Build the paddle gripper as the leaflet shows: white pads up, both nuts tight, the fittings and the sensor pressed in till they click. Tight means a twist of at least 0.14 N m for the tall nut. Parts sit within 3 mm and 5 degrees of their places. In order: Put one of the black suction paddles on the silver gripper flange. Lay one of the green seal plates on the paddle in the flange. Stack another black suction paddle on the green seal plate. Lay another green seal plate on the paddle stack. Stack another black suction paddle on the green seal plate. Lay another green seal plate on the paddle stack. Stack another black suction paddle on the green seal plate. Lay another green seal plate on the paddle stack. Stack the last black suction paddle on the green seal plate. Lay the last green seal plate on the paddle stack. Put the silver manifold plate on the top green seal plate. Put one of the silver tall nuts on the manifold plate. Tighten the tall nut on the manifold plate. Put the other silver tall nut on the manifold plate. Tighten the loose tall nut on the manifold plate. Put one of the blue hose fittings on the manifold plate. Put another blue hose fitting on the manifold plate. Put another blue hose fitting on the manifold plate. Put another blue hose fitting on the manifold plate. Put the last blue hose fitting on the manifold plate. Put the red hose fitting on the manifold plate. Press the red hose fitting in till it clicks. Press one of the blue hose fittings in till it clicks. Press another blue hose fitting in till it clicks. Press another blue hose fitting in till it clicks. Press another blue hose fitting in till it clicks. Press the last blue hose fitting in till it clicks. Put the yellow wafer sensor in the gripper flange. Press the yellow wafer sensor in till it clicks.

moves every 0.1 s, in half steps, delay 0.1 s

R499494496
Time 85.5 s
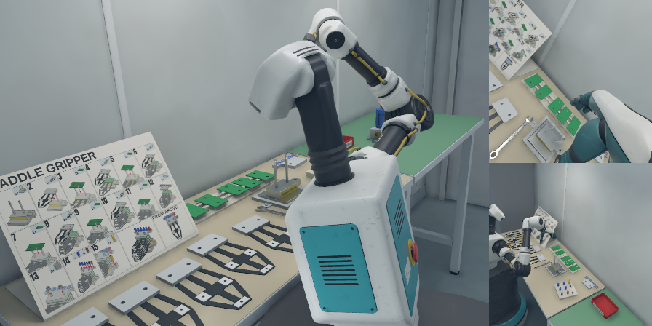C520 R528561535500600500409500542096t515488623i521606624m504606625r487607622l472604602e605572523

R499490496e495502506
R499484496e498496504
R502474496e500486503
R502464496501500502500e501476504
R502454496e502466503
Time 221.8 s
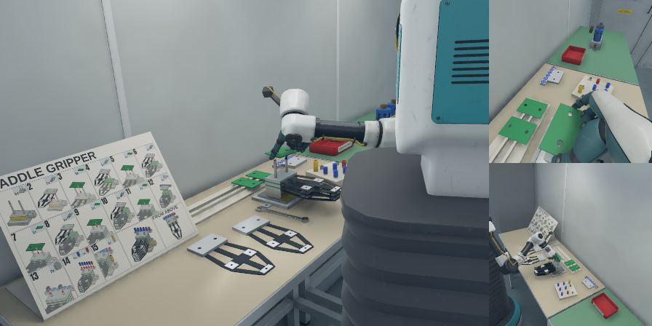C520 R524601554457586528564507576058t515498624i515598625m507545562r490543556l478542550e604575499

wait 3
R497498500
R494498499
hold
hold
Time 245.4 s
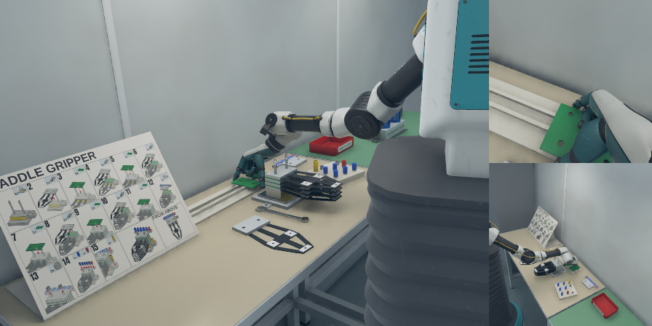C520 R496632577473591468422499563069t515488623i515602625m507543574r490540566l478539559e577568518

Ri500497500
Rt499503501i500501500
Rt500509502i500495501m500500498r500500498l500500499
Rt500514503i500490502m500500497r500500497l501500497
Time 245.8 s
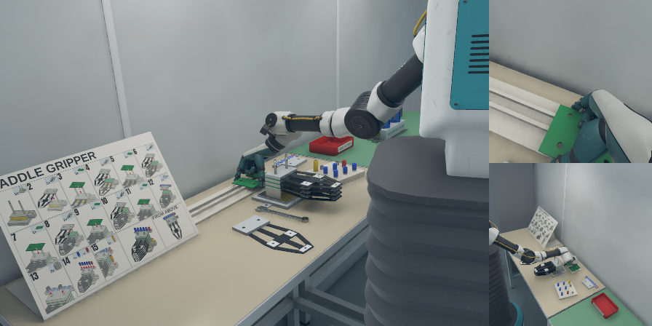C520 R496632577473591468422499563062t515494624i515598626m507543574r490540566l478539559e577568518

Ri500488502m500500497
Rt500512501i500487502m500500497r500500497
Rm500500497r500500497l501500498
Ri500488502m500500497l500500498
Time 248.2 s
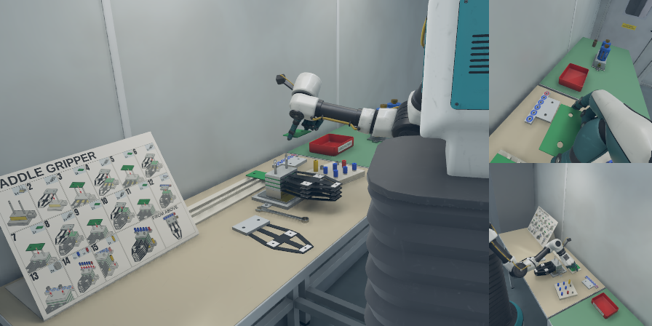C520 R542597594466590528566501575060t515496624i515597626m507544563r490542556l478542550e606575517

R543478510500546513500
R528484506500530510500
R514490502501514504500
hold
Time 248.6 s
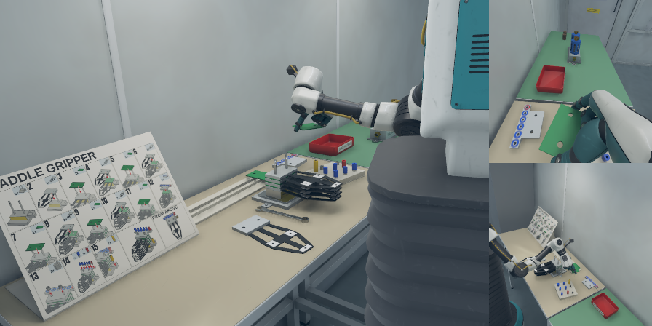C520 R550594597468587538584507554060t515496624i515597626m507544563r490542556l478542550e608572520

hold
R500498497
hold
B497502505
Rt499512502i501488502r500501500 B488506518
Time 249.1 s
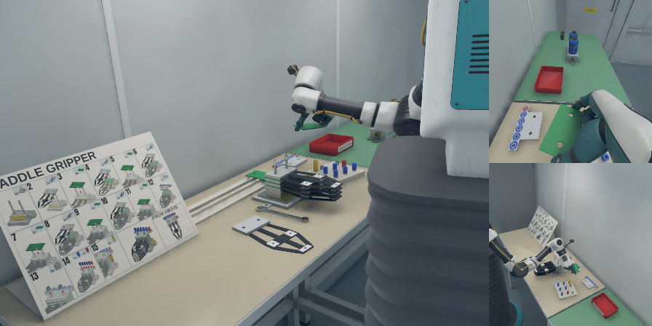C520 R550594597468587538584507554060t515496624i515597626m507544563r490542556l478542550e608572521

B476511536
B465516552
B459519561
B455520566
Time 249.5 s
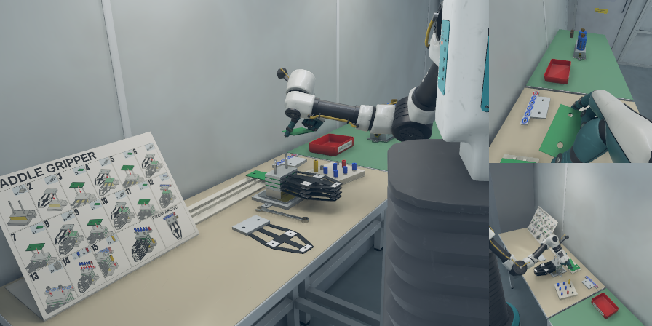C520 R538594583464587534577507563060t514496625i515597626m507544563r490543556l478542550e606572515

B456519565
B462517557
Rt501513502 B472513543
B484507525
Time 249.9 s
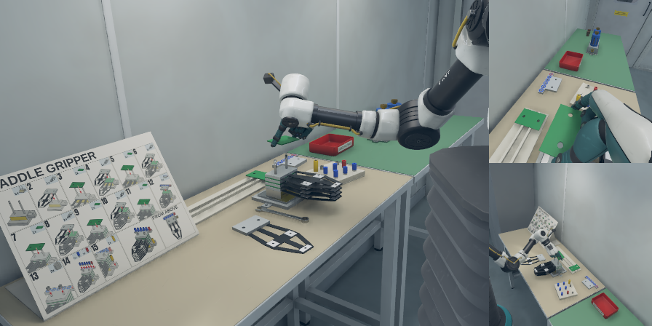C520 R525593557458587528565507576060t514496625i515597626m507544563r490543556l478542550e602572502

hold
hold
hold
hold
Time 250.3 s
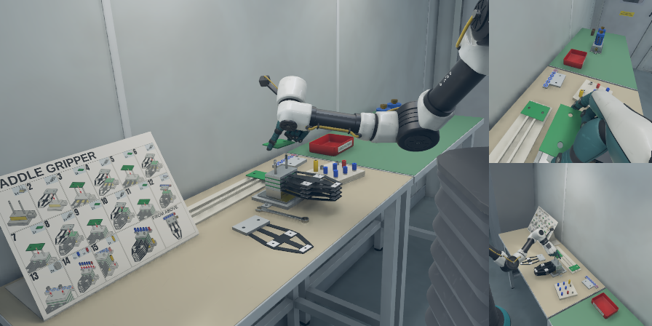C520 R522594554458587526563507577060t515496625i515597626m507544563r490543556l478542550e601572499

hold
Rt502513502
hold
hold
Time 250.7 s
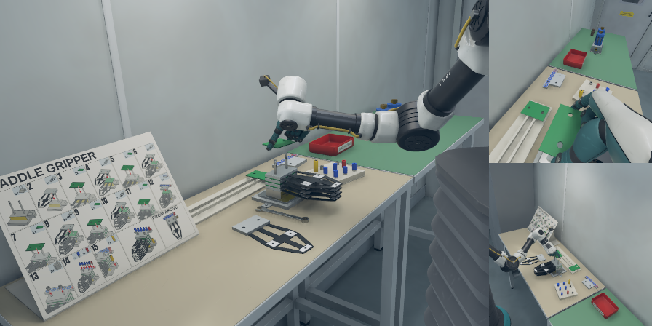C520 R523594554458587526563507577060t515496625i515597626m507544563r490543556l478542550e601572499

hold
hold
hold
R504512495
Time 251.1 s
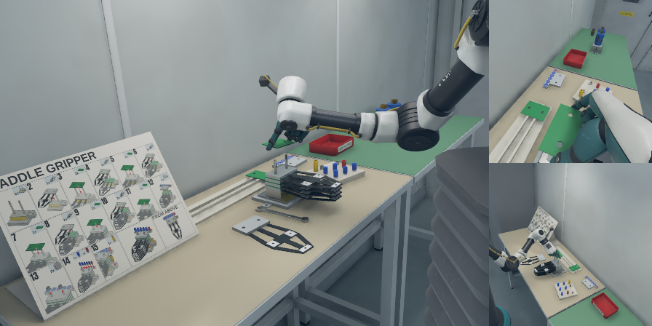C520 R522594554458587526563507577060t516496625i515597626m507544563r490543556l478542550e601572499

R506528495500502500500
R506536495
R502530496
R500518497
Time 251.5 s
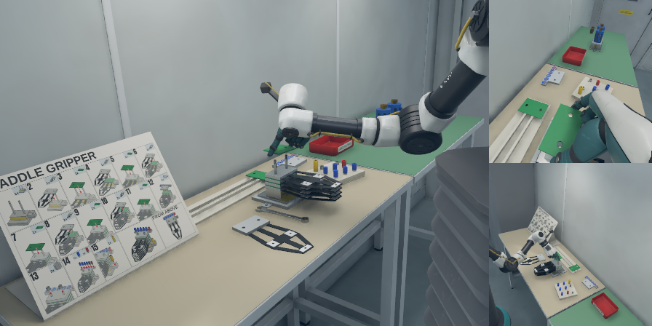C520 R523599554458587526564507577060t516496625i515597626m507544563r490543556l478542550e602574498

hold
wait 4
R499496498t500512501i500488502
hold
hold
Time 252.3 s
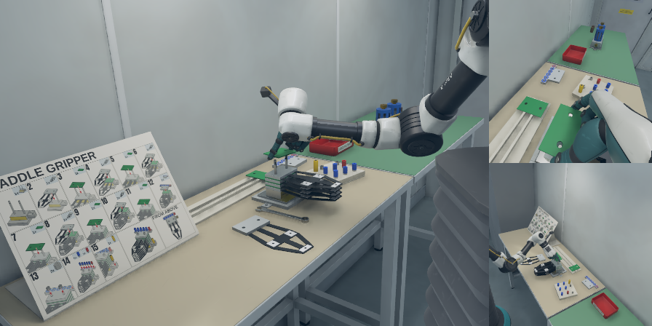C520 R523601554458587527564507577060t516496625i515597626m507544563r490543556l478542550e602575497

hold
R500498497
R502500496503500500500
R502502496
R502504496503500500500
R502504499
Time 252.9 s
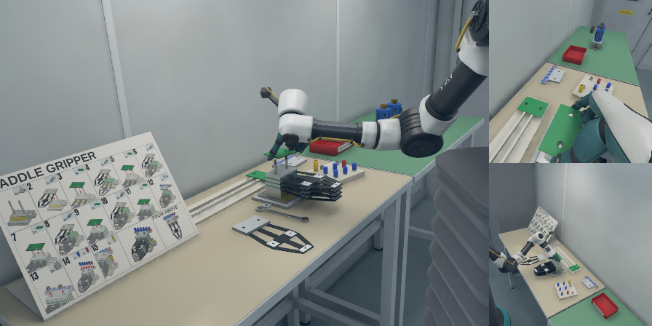C520 R523602553458587527564507577060t516496625i515597626m507544563r490543556l478542550e602575496

R502506499
R500508497
R500508497
R500508497
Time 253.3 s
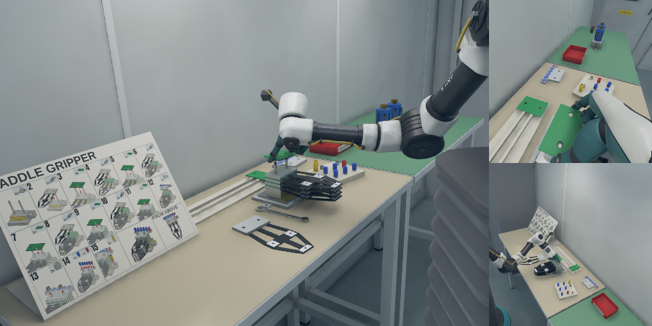C520 R523604554458586528564506577060t516496625i515597626m507544563r490543556l478542550e602576495

R502508499
R503508498
R503506498
R500508497
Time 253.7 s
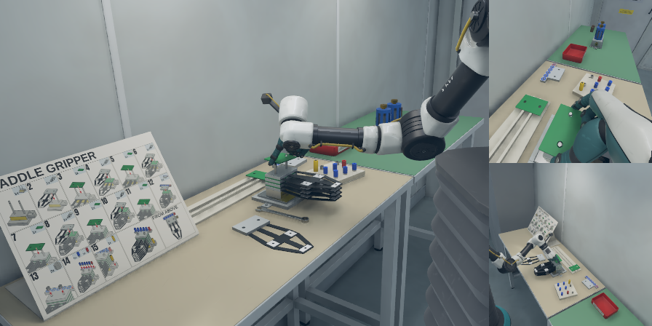C520 R523606554458586528564506577060t516496625i515597626m507544563r490543556l478542550e603576495

R500508497
R500506497
R500506497
R500506497500500497500t499512502
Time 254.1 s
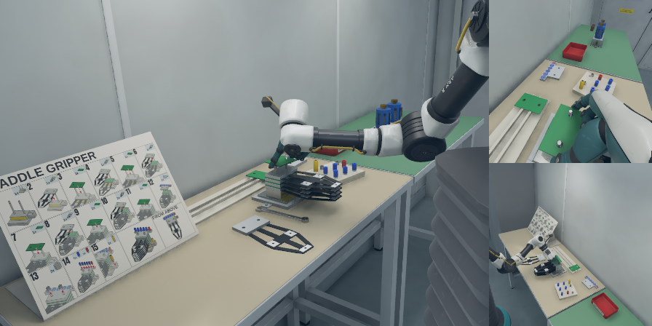C520 R523608554458586528564506577060t516496625i515597626m507544563r490543556l478542550e603577494

R500504497
hold
hold
hold
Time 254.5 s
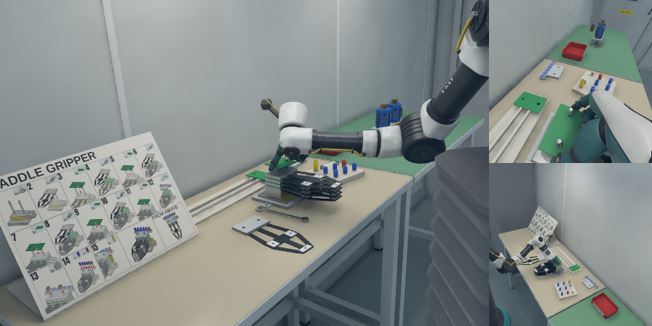C520 R523609553459587528564505577060t516496625i515597626m507544563r490543556l478542550e602578493

R499510498501500494500
R496524498502500486500
R496528498502500483500
R498522497500500487500
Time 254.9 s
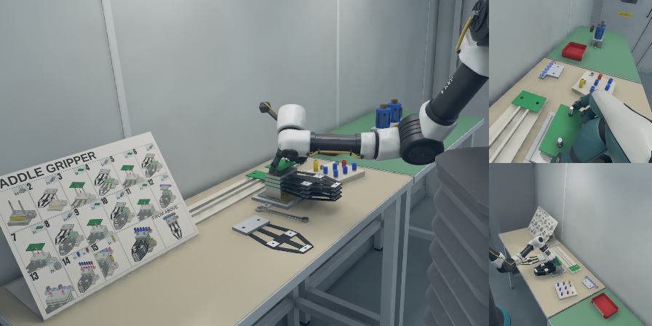C520 R523612554463588528564503577060t515496625i515597626m507544563r490543556l478542550e600578491

R500512497501500494500
hold
hold
R500498497t500509501i500491502
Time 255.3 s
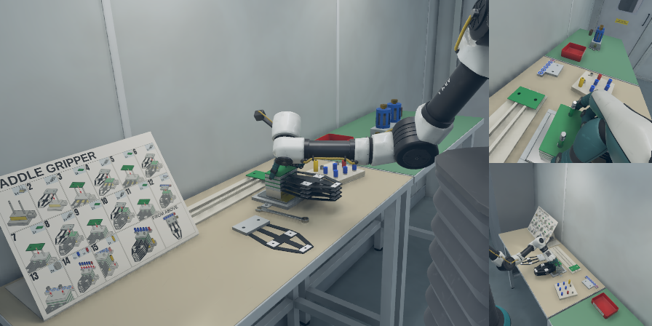C520 R523615554467590529564499577060t515496625i515597626m507544563r490543556l478542550e597579489

R500496497t500503501i500497501
R500494497t500499500i500501500
R500490497t500497500i500502500
R500474497t500496499i500504499
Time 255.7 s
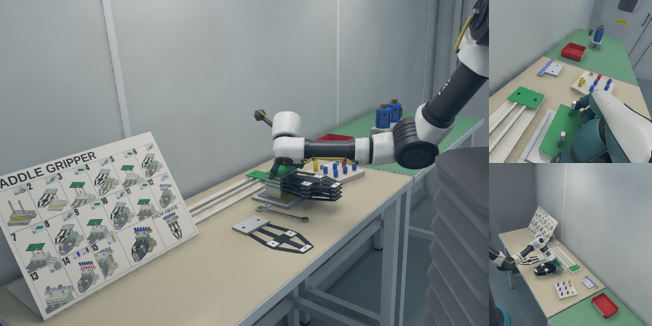C520 R523615553468590529564499577062t515495625i515599626m507544563r490543556l478542550e597579489

R500450497t500494498i500505498m500499505r500498503l500498504
R498424494m500499506r500499503l501497504
R493412485502502499500t500497499i500503499m500500506r500498506l500499504
R478438449501506502500m499500506r500499504l501500502
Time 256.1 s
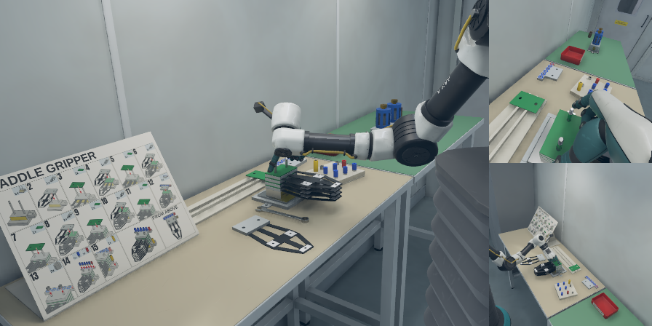C520 R523607553467590529564499577068t515489623i515601625m507543567r490542558l478540553e597578491

R460478412502510503500m499500505l500500502
R447520389504510505500m500500504r500500502
R445542389504508505500r500500502l500500502
R444556394504506505500r500500502
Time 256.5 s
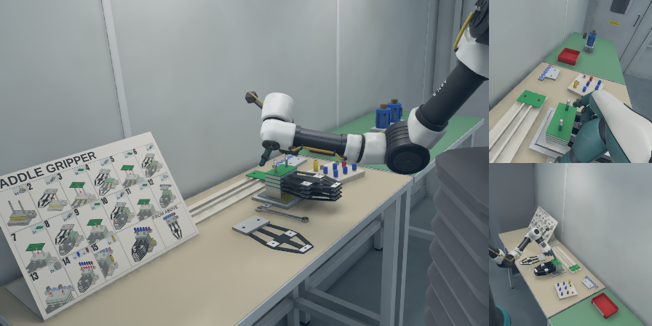C520 R517601540467589532568499573071t515488623i515605624m506543573r490541563l478540556e588581481

R444562401504506505500r500500502l501500502
R447568405
R450570409502502503500r500500502
R459572423501502504500l500500501
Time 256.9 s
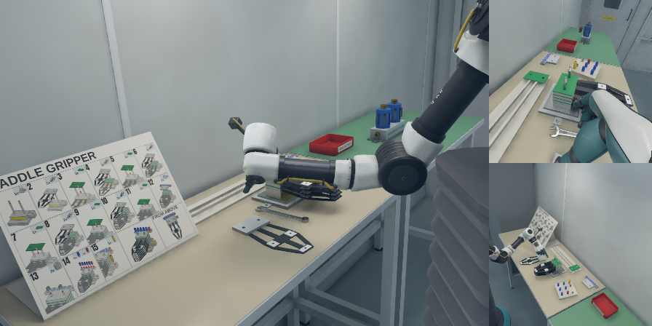C520 R506614520467588535571499571072t515488623i515605624m506544574r490541565l479540558e579584462

R469570440
R483556465500500503500
R494540482
R501520494
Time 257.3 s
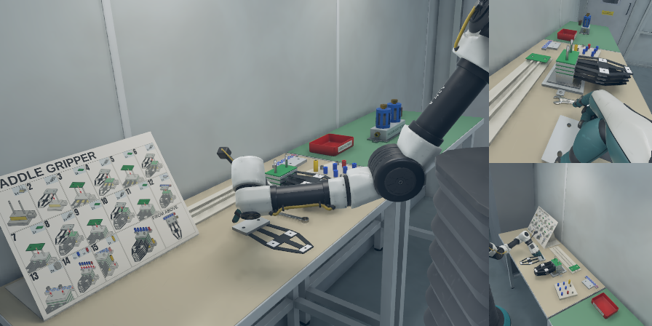C520 R499627508466587536572499570072t515488623i515605624m506544574r490541566l479540559e574582452

hold
R502496499
hold
hold
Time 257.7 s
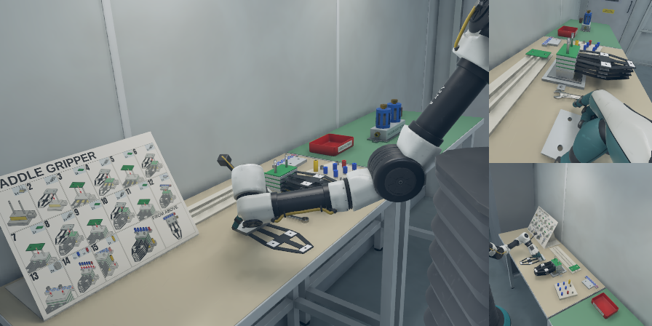C520 R499630508465587536571500570072t515488623i515605624m506544574r490541566l479540559e574582451

hold
hold
hold
R504496499
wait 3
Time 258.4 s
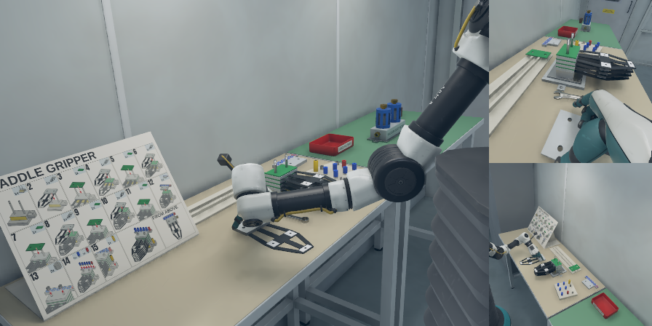C520 R499630508465587536571500570072t515488623i515605624m506544574r490541566l479540559e574582452

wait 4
R500504497
R500510497
R502518496
R503518498
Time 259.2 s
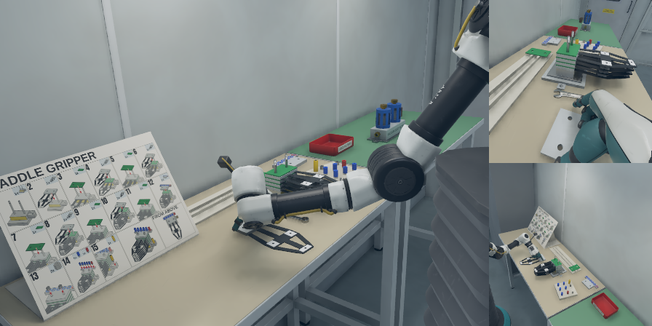C520 R499632508465587536571500570072t515488623i515605624m506544574r490541566l479540559e574582452

R503514498
R502508499
hold
hold
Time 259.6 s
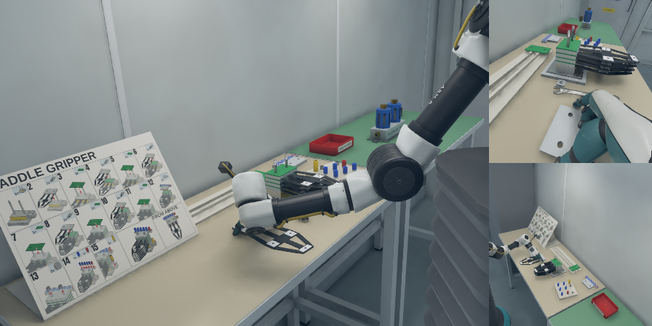C520 R499635508465587536571500570072t515488623i515605624m506544574r490541566l479540559e573582451

hold
Rt500510501i500495501
hold
Ri500495501
Rt499509501i500493501
Rt499508501i500493501
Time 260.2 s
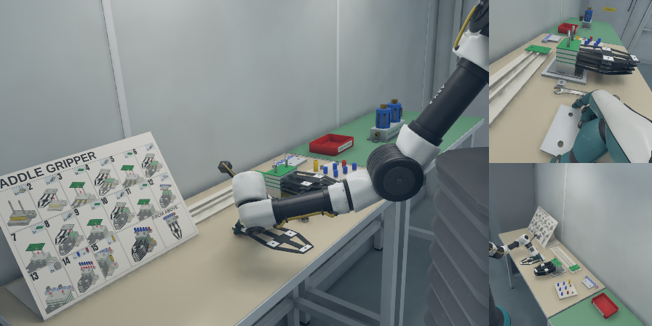C520 R499635508465587535571500570060t517496624i515600625m506544574r490541566l479540559e573582451

Rt499504501i500498501
Rt499515501i500488502m500500499r500500498l500500499
Rt500526500i501476502m500500497r500500497l500500498
Rt500535499i501467501l501500497
Rm500500497r500500497
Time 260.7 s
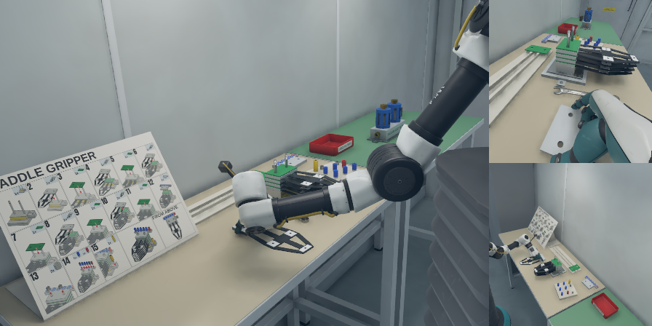C520 R499635508465587536571500570057t517498624i515598626m506544572r490541564l478540558e573582451

Ri501468500m500500497r500500497l501501498
Rm500500497r500500497l500500498
Rm500500497r500500497l500500498
hold
Rm500500497r500501497l500501498
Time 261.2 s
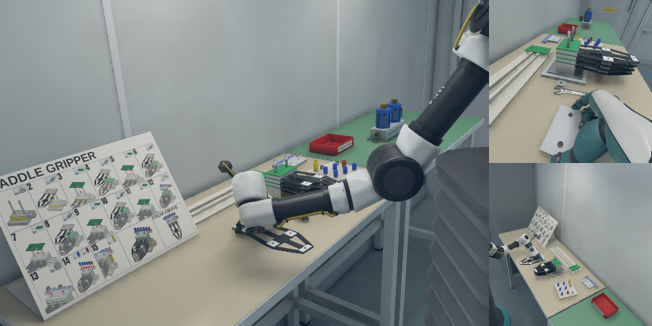C520 R499635508465587536571500570057t517498624i515597626m507544568r490541560l479540554e573582452

R502498499
R503486500m500500497r500501497l500501498
R504466502
R509436515500498500500
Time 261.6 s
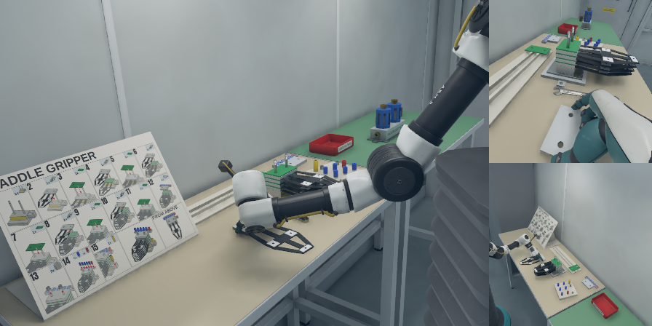C520 R499634508465587535571500570057t516498624i515597625m507544564r490542557l478541552e573582452

R519414531500496500500m500501499r499501499l500501499
R529400551500496500500
R536398563499494498500
R541398572499492498500
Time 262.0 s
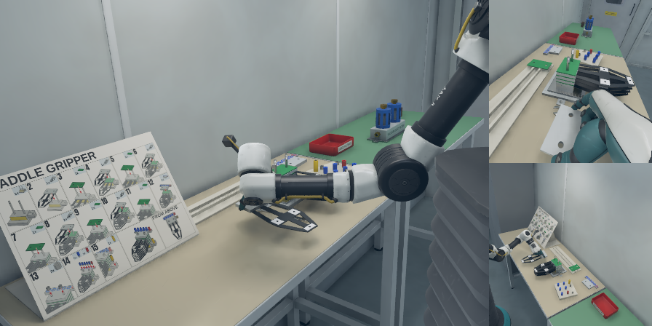C520 R503618515464587534570500572057t515498624i515597625m507545563r490542556l478542551e578584456

R544406577498492497500
R546412583498492497500
R550420588496494498500
R555436594494496499500
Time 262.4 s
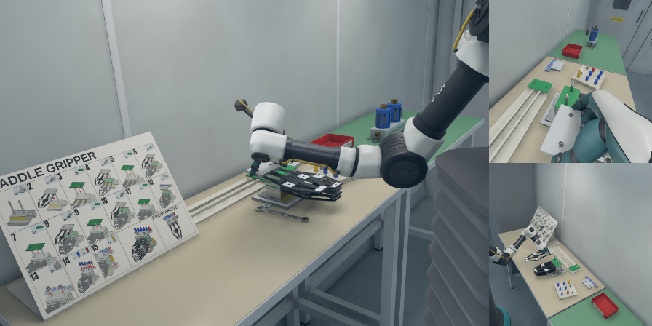C520 R511601531464588531565501576057t515498624i515597625m507545563r490542556l478542551e584583471

R558454599494498499500
R552484591494498499500
R545508574496500501500
R527524545
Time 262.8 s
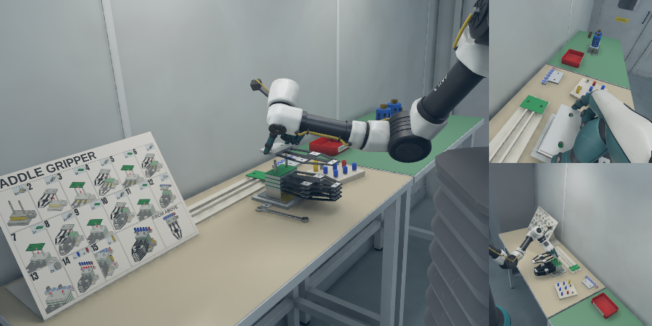C520 R521595550463589526564504577057t515498624i515597625m507545563r490542556l478542551e594576492

R513526517498500501500
R504516502
hold
hold
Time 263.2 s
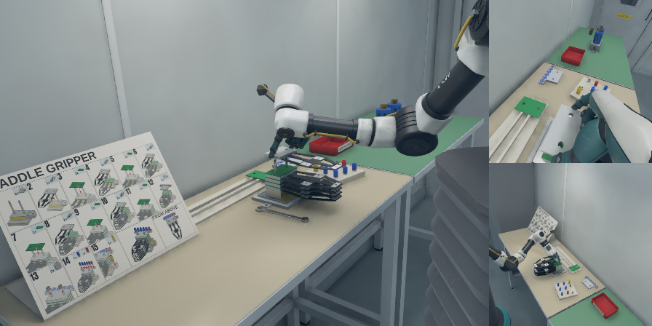C520 R523600554463589525564505577057t515498624i515597625m507545563r490542556l478542551e600574497

hold
R500498497
R500500497498500501500
R499502496t503533498r500501500
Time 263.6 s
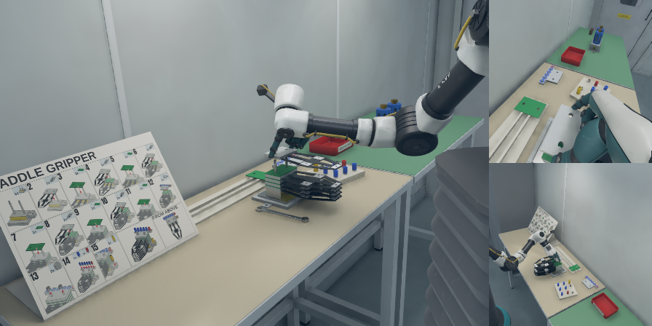C520 R523600554463589525564505577057t515498624i515597625m507545563r490542556l478542551e600574497

R500504497498500501500
R500506497
R500506497
R500506497t500533498
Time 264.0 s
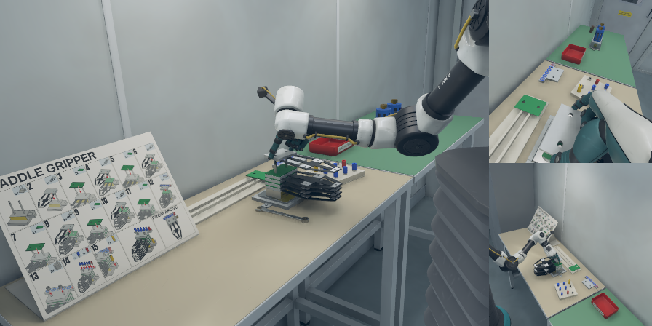C520 R523602554462589524564507577057t517499624i515597625m507545563r490543556l478542551e600574497

R503508498
R503508498
R503508498
R503506498
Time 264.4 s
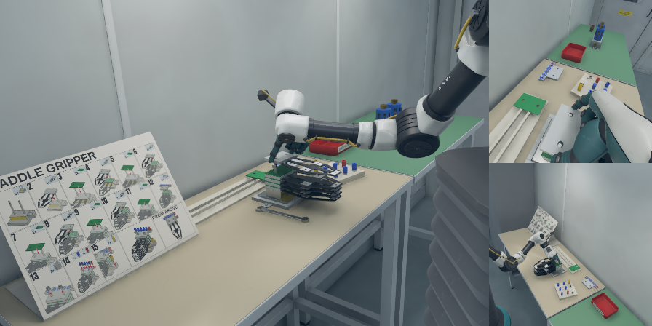C520 R523604554462589524564506577057t516499624i515597625m507545563r490543556l478542551e600575496

R503506498
R502508499
R502508499
R502504499
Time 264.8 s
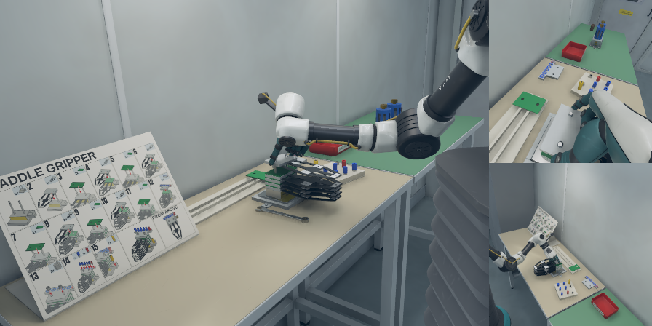C520 R523606554462589524564507577057t516498624i515597625m507545563r490543556l478542551e600576495

R502500499
hold
hold
hold
R500508497501502494500
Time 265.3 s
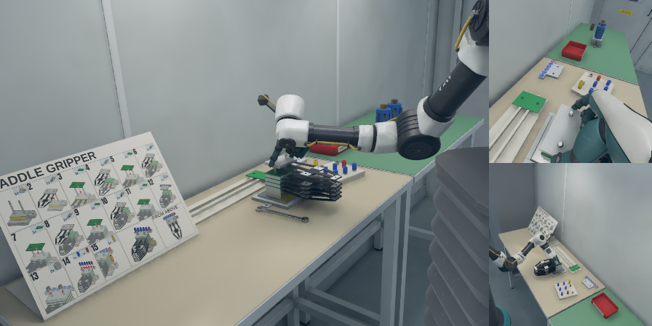C520 R523607554462589524564507577058t516498624i515597625m507545563r490543556l478542551e600576495

R498520497501502489500
R498524497501500489500
R498518497501500492500
R500508497
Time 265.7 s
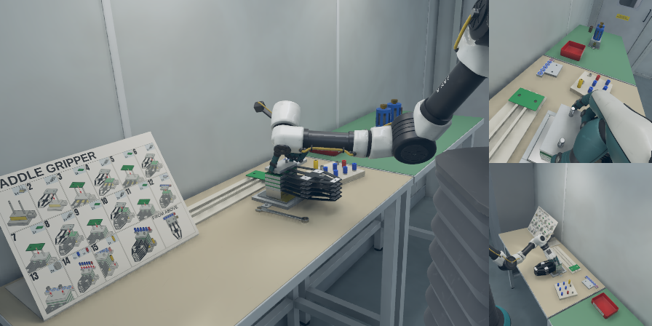C520 R523611554468591525564502576058t516498624i515597625m507545563r490543556l478542551e597577492

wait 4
R500498497
hold
hold
R500496497t500525500i501477501
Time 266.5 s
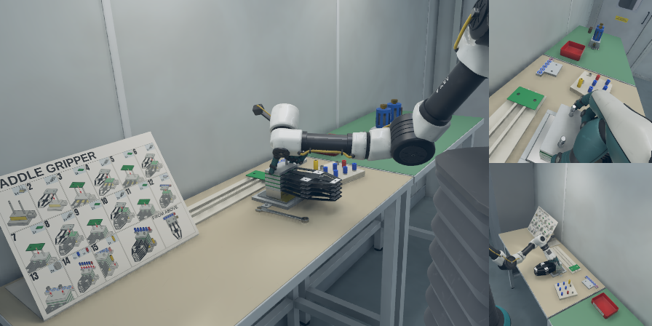C520 R523612554469592525565501576057t516498624i515597625m507545563r490543556l478542551e595578491

Rt500508501i500492501
R500494497t500499500i500501500
R500488497t500497500i500503500
R500470497t500495500i500504500
R499450498500496500500t500489498i501507498m500499505r500498503l501498502
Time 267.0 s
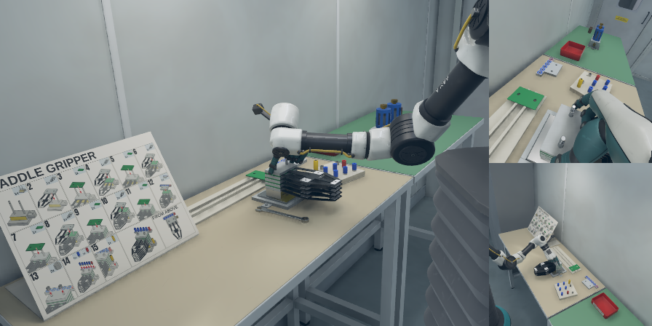C520 R523611553469592525565501576062t516496624i515600625m507545563r490543556l478542551e595578491

R492432496500484500500t500492499i501505499m500498507r500499503l500499503
R482428493497468500500t499496499i500503499m500498507r500498506l501498506
R470446490496448498500m500500506l500499503
R460468488493434498500l501498503
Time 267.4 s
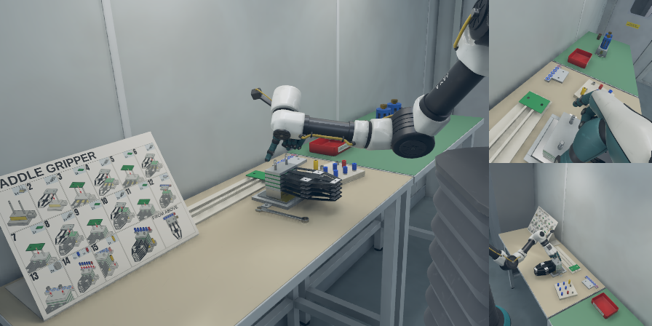C520 R520599553466592519554502584073t515487623i515606623m507543570r490541561l478540555e597575495

R455486484494424499500m500501503r500500502l501499503
R454490483494424502500r500500502
R454494483495424504500r500500502l500500502
R454496483495424506500t500501500r500500502
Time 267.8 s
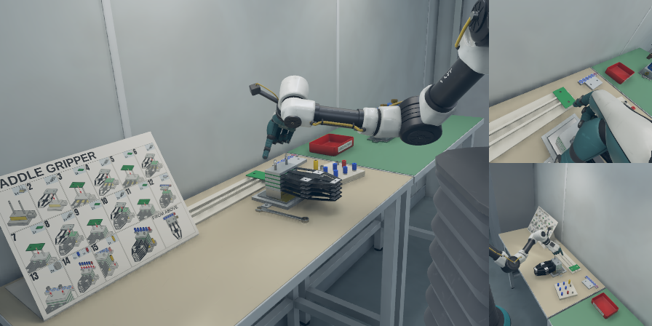C520 R511597549462593498507505600073t515487623i515606624m507544574r490541564l479539559e604570503

R453498481495424509500
R453498481496426511500
R453496481497428515500
R455496481497430520500
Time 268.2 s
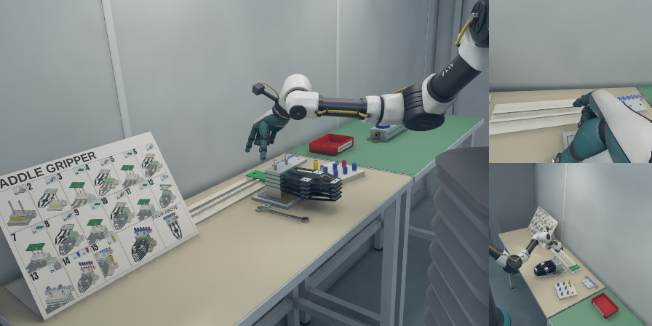C520 R502597545465590476457507590072t515488623i515606624m507544574r490541566l479539559e608563509

R462498484497440520500
R471498485499452518500
R480496487500466513500
R487496490500478510500
